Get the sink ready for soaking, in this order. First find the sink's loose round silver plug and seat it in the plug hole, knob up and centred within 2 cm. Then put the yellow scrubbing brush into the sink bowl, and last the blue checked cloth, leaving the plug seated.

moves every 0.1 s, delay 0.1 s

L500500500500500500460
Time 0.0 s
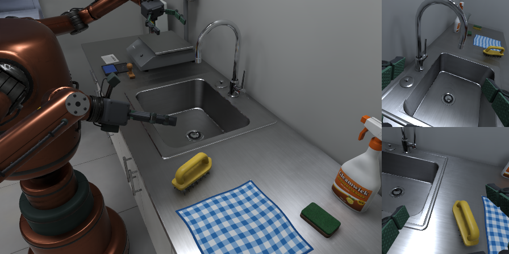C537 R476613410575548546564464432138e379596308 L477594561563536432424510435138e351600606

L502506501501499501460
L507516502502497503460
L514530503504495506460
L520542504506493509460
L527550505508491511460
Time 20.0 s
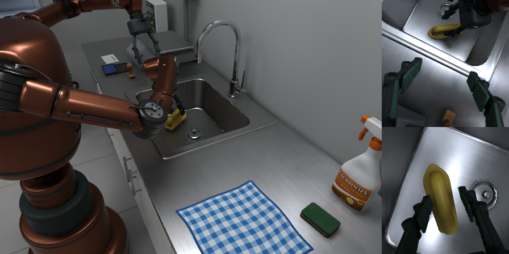C537 R480682527531593518585481451058e464626428 L447631564525591467421500439089e345582608

R512462450501509501500
R514467443501510501500e510492452
R515470440502510501500
R516473438502510501500
R517475437502511501500
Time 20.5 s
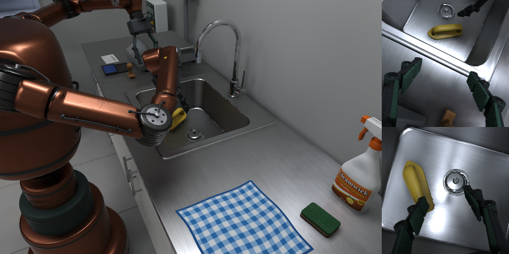C537 R485665507533593517579483441072e469621411 L447631564525591467421500439089e345582608

R518478437501511501500
R519481436501511501500
R520484436501510501500
R521486435501510501500
R522488435501510501500
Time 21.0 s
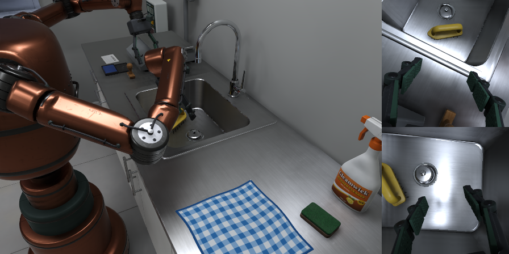C537 R492656481534593515569486429072e469616386 L447631564525591467421500439089e345582608

R522490436501510501500e484489445
R522492436501510501500
R523493436501510501500
R523493435502510501500
R523493435502510501500
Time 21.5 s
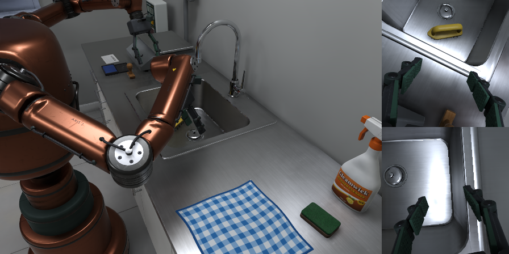C537 R502652453535593512558489419072e462611362 L447631564525591467421500439089e345582608

R523494435502511501500
R523493436501511500500
R523493436501510500500
R523493436501510500500
R523493435502510501500e472480468
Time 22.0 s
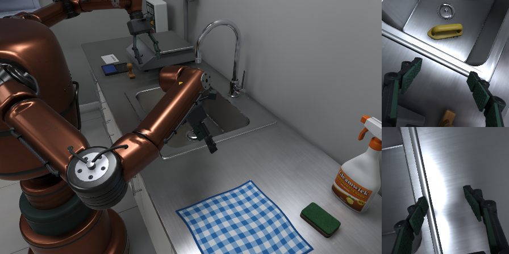C537 R512649426535593509545492411072e450602343 L447631564525591467421500439089e345582608

R523493436502510501500
R523494436502510500500
R522494436501509500500
R521494435501509500500
R520495434501509500500
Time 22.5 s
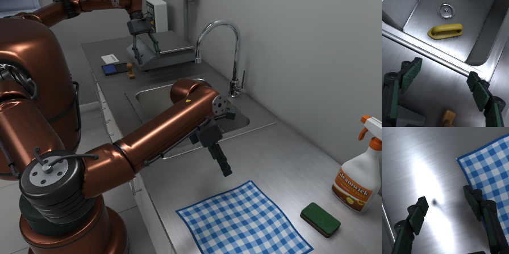C537 R521647398535593507532495405072e438593330 L447631563525591467421500439089e345582608

R519496434501510500500
R517498434502511500500e481489487
R514500434502512501500
R512505436502511501500
R510514446501509500500
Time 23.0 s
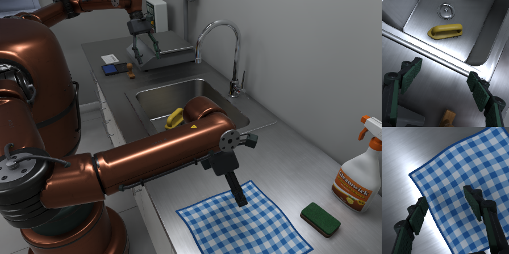C537 R529645370535593505518499402072e430587324 L447631564525591467421500439089e345582608

R508523460500506500500
R505528477
R504526489
R502518497
hold
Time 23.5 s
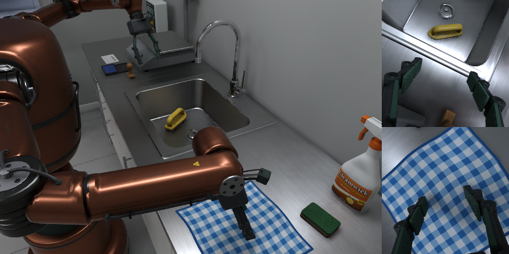C537 R532654354535594504509500400072e427590323 L447631563525591467421500439089e345582608

hold
hold
R499501500500501500500
R499507500
R499511500
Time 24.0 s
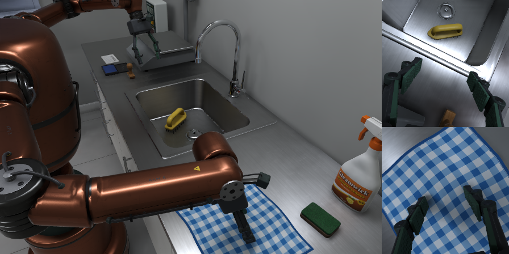C537 R533656354535594503509500400072e428591323 L447631563525591467421500439089e345582608

R499508500
R500501500
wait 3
R500501500
R500502500500499500500
R500503500
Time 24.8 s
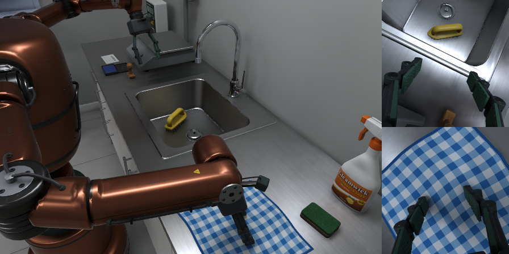C537 R533658354535594503508500400072e428592323 L447631563525591467421500439089e345582608

hold
R500502500
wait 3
R500502500499500500490
R500502500499500500490
R500502499499499500490
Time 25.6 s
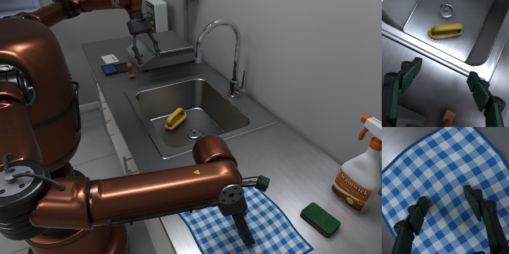C537 R533658354535594503509500400071e428592323 L447631564525591467421500439089e345582608

R500503499499500500490
R499503498499500500490
R499504499499500500490
R499504498499500500490
R500504499499500501490
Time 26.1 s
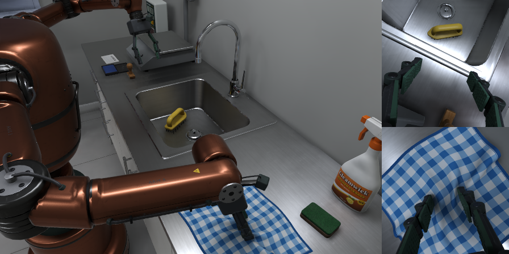C537 R533658354536593503510500400047e428592323 L447631564525591467421500439089e345582608

R500504498499500501490
R500504498499500500490
R499504498499500500490
R499504498499500500490
R499504499499500500490
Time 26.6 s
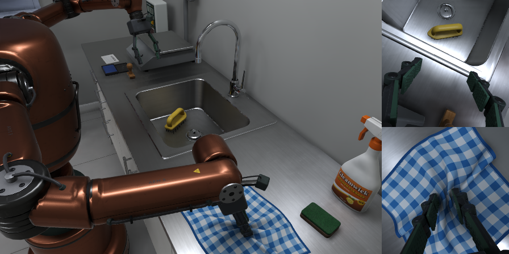C537 R533658354536593503510500400025e428592323 L447631564525591467421500439089e345582608

R500504499500500500490
R500503499500500500490
R500503499500500501494
hold
hold
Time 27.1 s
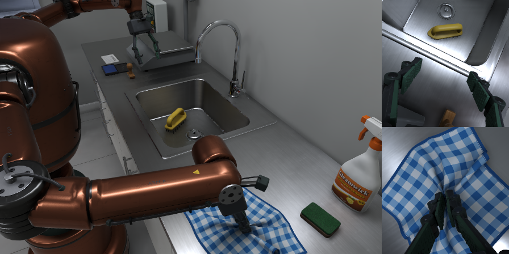C537 R533659354535594503509500400004e428592323 L447631563525591467421500439089e345582608

hold
hold
R498491502
R496481505
R494467508
R491458511
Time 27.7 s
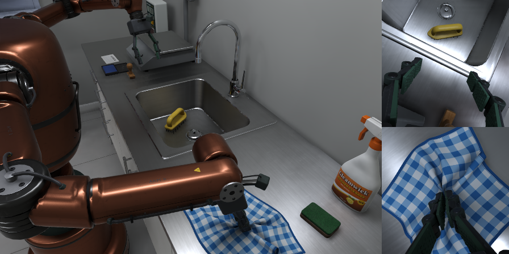C537 R532657354535594503509500400004e428591323 L447631563525591467421500439089e345582608

R491452513
R490452514
R492456513500500500500
R492464510
R495477507
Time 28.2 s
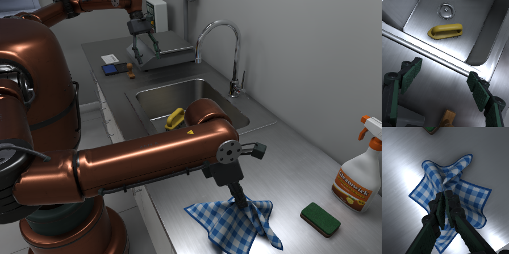C537 R529638360535594503509499400004e426579322 L447631563525591467421500439089e345582608

hold
R499497501
hold
hold
hold
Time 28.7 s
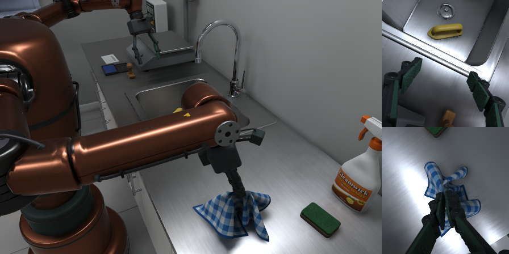C537 R528632361535594503509500400004e426575323 L447631563525591467421500439089e345582608

hold
hold
hold
hold
hold
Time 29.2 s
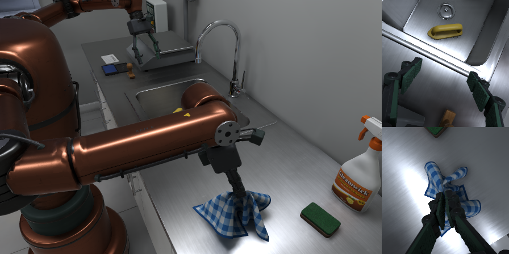C537 R528632361535594503510500400004e426575323 L447631563525591467421500439089e345582608

hold
hold
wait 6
R497495511
R495489523500499500500e505494504
R491481540e510493507
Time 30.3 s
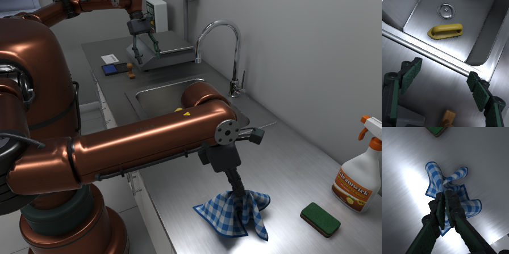C537 R527631364535594503510500400004e426575323 L447631563525591467421500439089e345582608

R489477551500498500500
R487476559500498500500
R486477561500497500500
R486480564500497501500
R486482565500497501500
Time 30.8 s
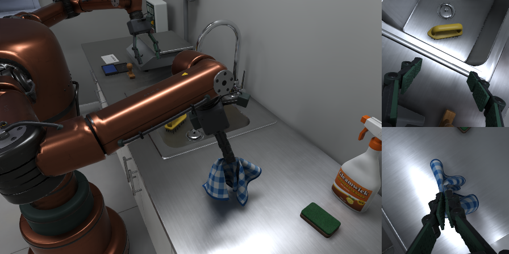C537 R522622385535594504512499401004e432574327 L447631563525591467421500439089e345582608

R486485566500497500500
R486487566500497500500
R485490566501497500500
R485493567501497500500
R485496567
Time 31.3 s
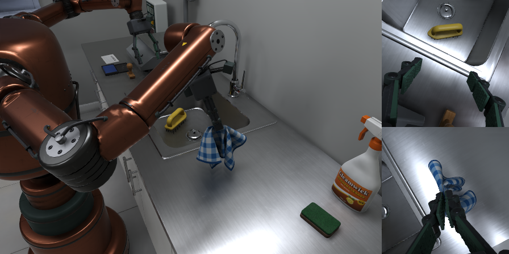C537 R516617413534594505517499401004e448583339 L447631564525591467421500439089e345582608

R485498568500497500500e535507545
R485499568e532496546
R485499567501497500500e528491545
R484500567501497501500e526489547
R484502566501497501500e524489550
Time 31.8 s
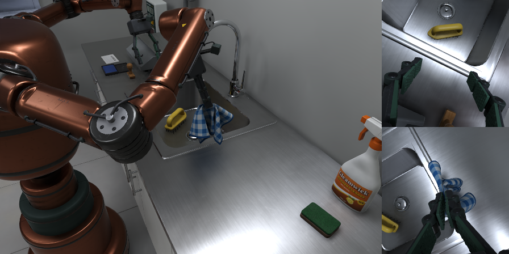C537 R510616445534594506520499402004e466584362 L447631564525591467421500439089e345582608

R485509565501497500500
R486518562501497500500
R488533554501496500500
R490545544
R493556531501497500500
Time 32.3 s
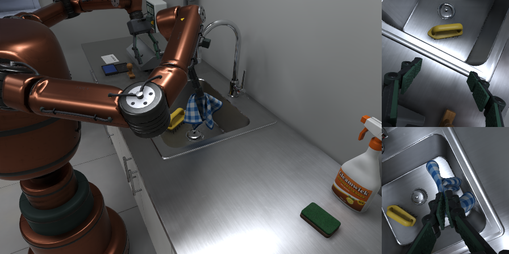C537 R505624468533594508524499403004e472585379 L447631564525591467421500439089e345582608

R495562520501497500500
R497566511501497500500
R498567506501497500500
R498568504500497500500
R498567503500497500500
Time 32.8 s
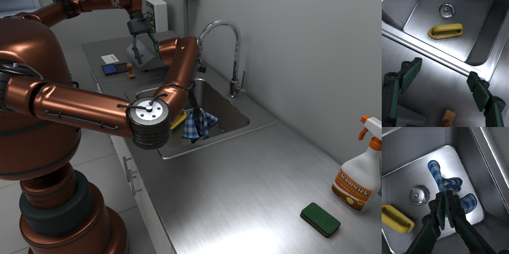C537 R503651476532594509528500404004e473598384 L447631564525591467421500439089e345582608

R498562502
R499556501
R499551501501499500500
R499547500
R499541500
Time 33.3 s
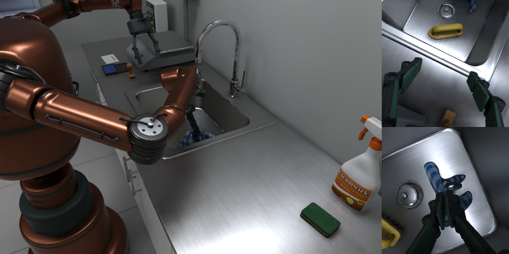C537 R503676477532594510530500405004e470611384 L447631564525591467421500439089e345582608

R499532500
R500520500
R500509499
hold
hold
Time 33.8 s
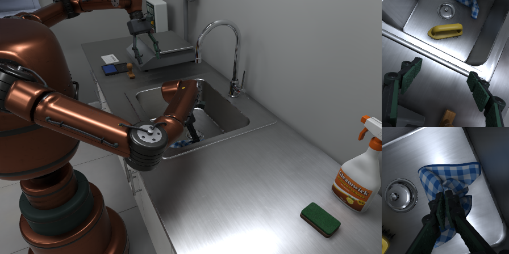C537 R503687477532594510531500405004e468617384 L447631564525591467421500439089e345582608

hold
hold
R500500500499500500540
R500500500499500500540
R500500500500500500540
hold
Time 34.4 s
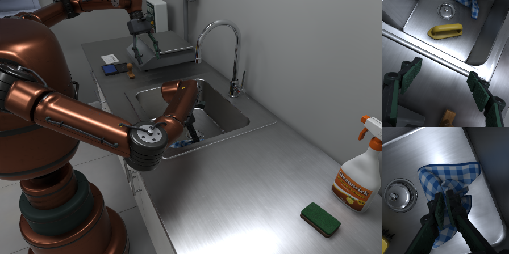C537 R503687477532594510531500405011e468617385 L447631564525591467421500439089e345582608

hold
hold
hold
hold
R499493500
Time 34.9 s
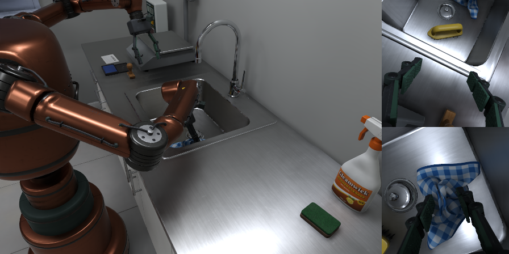C537 R503687477532594510531500405045e468617384 L447631564525591467421500439089e345582608

R499483499
R496468498500500500540
R492455495500500500540
R486446493500500500540
R481443490499500500536
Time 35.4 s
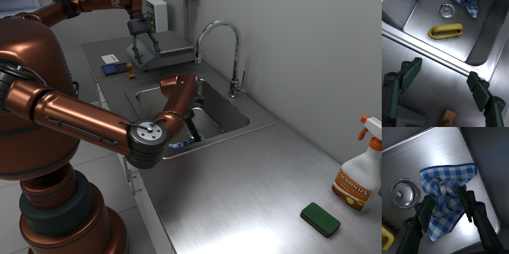C537 R501676476532594511531500405058e470611382 L447631564525591467421500439089e345582608

R477442487
R475442486
R475442485
R475442485
R476443486
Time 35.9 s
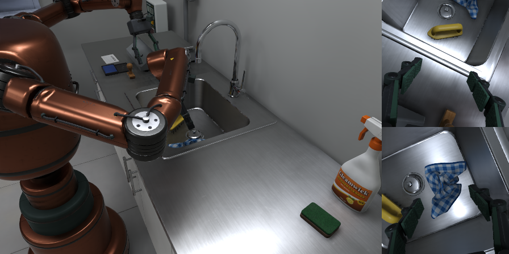C537 R492654471532594510531500405090e471601378 L447631564525591467421500439089e345582608

R478445486
R481452488
R485462491e501477496
R490475494e500478497
R495487497
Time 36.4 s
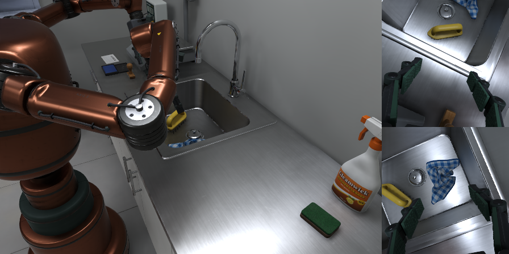C537 R483632466532594510531500405090e471590375 L447631564525591467421500439089e345582608

hold
hold
hold
hold
hold
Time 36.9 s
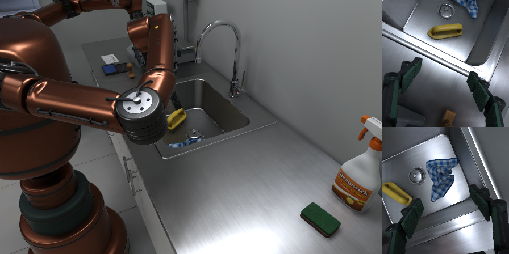C537 R482629465532594510531499405090e471586375 L447631564525591467421500439089e345582608

hold
hold
hold
hold
hold
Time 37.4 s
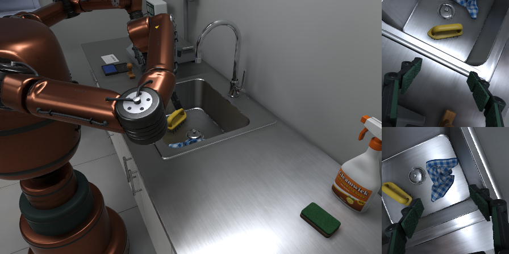C537 R482629465532594510531499405090e471586375 L447631564525591467421500439089e345582608

hold
hold
hold
hold
hold
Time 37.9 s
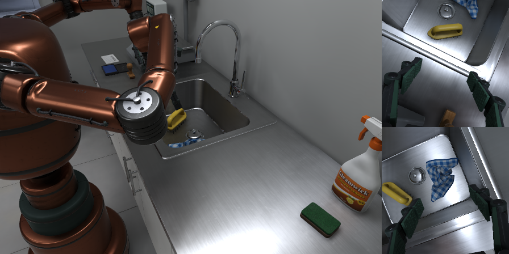C537 R482629465532594510531499405090e471586375 L447631564525591467421500439089e345582608

done
